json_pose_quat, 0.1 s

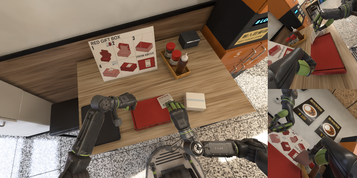R 468 -16 167, 89 -1 -47, 46 15 87, 0, tips 15 39 124, 20 50 125, 4 51 124, -13 47 122, -27 49 109. L 511 173 143, -9 -3 -100, -32 95 0, 0, tips 13 -42 123, 22 -50 125, 4 -51 125, -13 -51 122, -27 -53 110. Base. Camera 313 143 796, 43 -1 -90, -26 -96 -11
{"right": {"position": [0.468, -0.016, 0.167], "rotation": [0.395, 0.560, 0.647, 0.334], "gripper": 0.000, "thumb": [0.015, 0.039, 0.124], "index": [0.020, 0.050, 0.125], "middle": [0.004, 0.051, 0.124], "ring": [-0.013, 0.047, 0.122], "little": [-0.027, 0.049, 0.109]}, "left": {"position": [0.511, 0.173, 0.143], "rotation": [0.048, 0.160, -0.986, 0.007], "gripper": 0.000, "thumb": [0.013, -0.042, 0.123], "index": [0.022, -0.050, 0.125], "middle": [0.004, -0.051, 0.125], "ring": [-0.013, -0.051, 0.122], "little": [-0.027, -0.053, 0.110]}, "base": [0.000, 0.000, 0.000]}

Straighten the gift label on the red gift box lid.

{"right": {"position": [0.463, 0.028, 0.161], "rotation": [0.394, 0.559, 0.648, 0.334], "thumb": [0.019, 0.052, 0.120], "index": [0.020, 0.047, 0.124], "middle": [0.005, 0.046, 0.121]}, "left": {"thumb": [0.013, -0.045, 0.122], "index": [0.023, -0.051, 0.126], "middle": [0.004, -0.050, 0.124], "little": [-0.027, -0.054, 0.110]}}
